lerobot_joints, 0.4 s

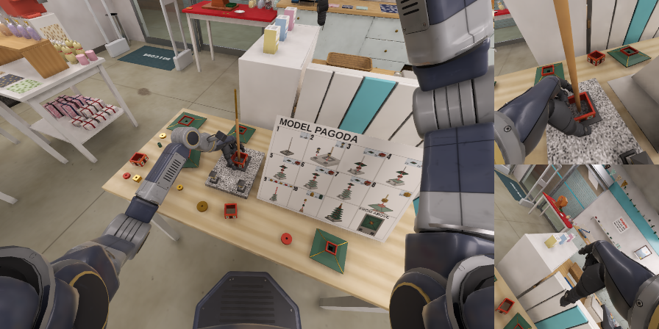R joints 19 106 -43 71 40 -95 25, 626 -138 513, 42 -15 -89, 91 11 41, 72, tips 15 -12 123, 16 105 124, 6 44 75, -10 40 66, -22 39 60. L joints 27 41 -49 77 55 -65 11, 569 43 45, -17 -47 -86, -94 33 0, 56, tips 15 2 124, 15 -96 125, 6 -44 70, -10 -41 61, -22 -40 56. Torso joints 480. Base. Camera 109 1 594, 61 1 -79, 1 -100 0
{"right_j1.pos": 18.8, "right_j2.pos": 106.4, "right_j3.pos": -43.4, "right_j4.pos": 70.7, "right_j5.pos": 40.2, "right_j6.pos": -95.4, "right_j7.pos": 24.7, "right_grip.pos": 75, "right_thumb_x.pos": 15.1, "right_thumb_y.pos": -12.3, "right_thumb_z.pos": 123.0, "right_index_x.pos": 15.6, "right_index_y.pos": 105.5, "right_index_z.pos": 123.8, "right_middle_x.pos": 5.9, "right_middle_y.pos": 43.8, "right_middle_z.pos": 74.7, "right_ring_x.pos": -10.0, "right_ring_y.pos": 39.8, "right_ring_z.pos": 66.1, "right_little_x.pos": -21.6, "right_little_y.pos": 38.9, "right_little_z.pos": 59.7, "left_j1.pos": 27.3, "left_j2.pos": 40.9, "left_j3.pos": -49.0, "left_j4.pos": 77.5, "left_j5.pos": 54.9, "left_j6.pos": -65.0, "left_j7.pos": 10.9, "left_grip.pos": 59, "left_thumb_x.pos": 15.5, "left_thumb_y.pos": 1.5, "left_thumb_z.pos": 124.4, "left_index_x.pos": 15.2, "left_index_y.pos": -95.7, "left_index_z.pos": 125.4, "left_middle_x.pos": 6.1, "left_middle_y.pos": -44.2, "left_middle_z.pos": 69.5, "left_ring_x.pos": -9.9, "left_ring_y.pos": -41.0, "left_ring_z.pos": 60.7, "left_little_x.pos": -21.6, "left_little_y.pos": -39.8, "left_little_z.pos": 56.1, "t1.pos": 480.1, "forward.pos": 0.0, "left.pos": 0.0, "turn_left.pos": 0.0}

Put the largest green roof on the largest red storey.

{"right_j1.pos": 18.8, "right_j2.pos": 106.5, "right_j3.pos": -43.4, "right_j4.pos": 70.7, "right_j5.pos": 40.2, "right_j6.pos": -95.4, "right_j7.pos": 24.7, "right_grip.pos": 75, "right_thumb_x.pos": 14.9, "right_thumb_y.pos": -11.9, "right_thumb_z.pos": 123.1, "right_index_x.pos": 15.8, "right_index_y.pos": 105.6, "right_index_z.pos": 124.2, "right_middle_x.pos": 5.9, "right_middle_y.pos": 43.8, "right_middle_z.pos": 74.6, "right_ring_x.pos": -10.0, "right_ring_y.pos": 39.9, "right_ring_z.pos": 66.0, "right_little_x.pos": -21.6, "right_little_y.pos": 39.1, "right_little_z.pos": 59.5, "left_j1.pos": 29.3, "left_j2.pos": 42.7, "left_j3.pos": -47.5, "left_j4.pos": 80.0, "left_j5.pos": 55.5, "left_j6.pos": -68.8, "left_j7.pos": 12.5, "left_grip.pos": 59, "left_thumb_x.pos": 15.4, "left_thumb_y.pos": 1.9, "left_thumb_z.pos": 124.3, "left_index_x.pos": 15.6, "left_index_y.pos": -95.8, "left_index_z.pos": 125.3, "left_middle_x.pos": 6.1, "left_middle_y.pos": -43.1, "left_middle_z.pos": 73.6, "left_ring_x.pos": -9.9, "left_ring_y.pos": -41.5, "left_ring_z.pos": 64.6, "left_little_x.pos": -20.9, "left_little_y.pos": -39.1, "left_little_z.pos": 59.1, "t1.pos": 480.1, "forward.pos": 0.0, "left.pos": 0.0, "turn_left.pos": 0.0}
